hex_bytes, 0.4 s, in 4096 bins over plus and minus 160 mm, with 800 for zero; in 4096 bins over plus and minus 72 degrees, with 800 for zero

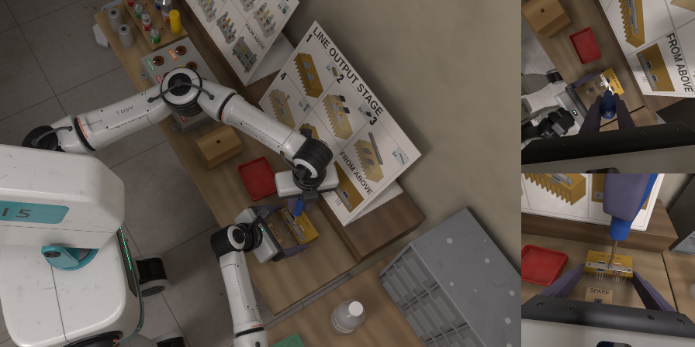R 132 1387 469, 61 71 37, 52 0 -86, 112. L 142 1232 474, 0 100 0, 98 0 19, 27. Base. Camera 1415, 4 91 41, 100 -4 0

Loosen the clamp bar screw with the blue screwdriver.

80080080080080080034A7F77FF7C37FD7FCC66FFC800800800
